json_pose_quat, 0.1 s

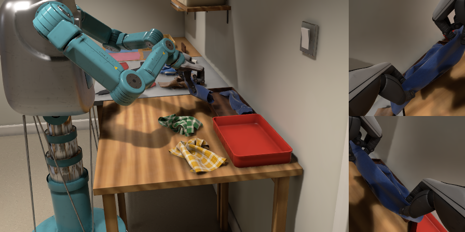R 560 -64 128, 17 1 -98, 98 9 17, 0, tips 13 34 126, 17 52 126, 7 45 63. L 559 120 127, 17 -1 -99, -98 6 -17, 0, tips 16 -35 124, 17 -52 125, 7 -45 62. Base. Camera 177 -1524 603, 18 91 -37, 98 -20 -3
{"right": {"position": [0.560, -0.064, 0.128], "rotation": [0.060, 0.672, 0.736, 0.064], "gripper": 0.000, "thumb": [0.013, 0.034, 0.126], "index": [0.017, 0.052, 0.126], "middle": [0.007, 0.045, 0.063]}, "left": {"position": [0.559, 0.120, 0.127], "rotation": [0.059, -0.682, 0.726, -0.063], "gripper": 0.000, "thumb": [0.016, -0.035, 0.124], "index": [0.017, -0.052, 0.125], "middle": [0.007, -0.045, 0.062]}, "base": [0.000, 0.000, 0.000]}

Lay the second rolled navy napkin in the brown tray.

{"right": {"position": [0.563, -0.064, 0.128], "rotation": [0.060, 0.671, 0.736, 0.063], "thumb": [0.017, 0.060, 0.117], "index": [0.021, 0.029, 0.116], "middle": [0.007, 0.045, 0.064]}, "left": {"position": [0.562, 0.120, 0.127], "thumb": [0.017, -0.052, 0.118], "index": [0.020, -0.037, 0.118], "middle": [0.007, -0.045, 0.063]}}
